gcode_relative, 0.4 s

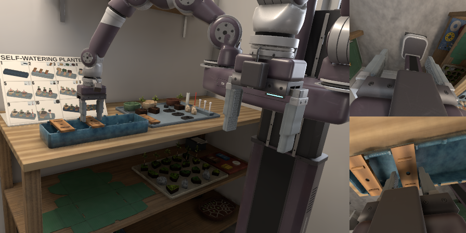R 358 -530 76, 1 1 -100, -100 0 -1, 53. L 379 167 251, 0 0 -100, 0 -100 0, 94. Base. Camera 753 381 380, -64 -72 -27, -76 64 10

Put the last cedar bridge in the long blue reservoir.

T1 G91 G1 X-46.8 Y-14.5 Z20.8
